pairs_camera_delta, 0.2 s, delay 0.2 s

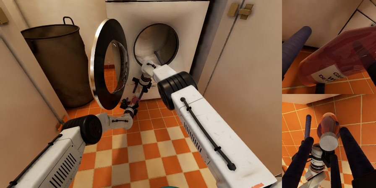R -18 0 938, -29 65 70, 69 -37 63, 61. L -60 59 1025, 18 -52 84, 75 -47 -46, 94. Camera 797, 0 -76 -65

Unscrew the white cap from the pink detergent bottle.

R: position x=-2 y=+4 z=+5 rotation rx=+0.2 ry=+0.0 rz=+0.2 | L: position x=+0 y=+0 z=+0 grip=-2
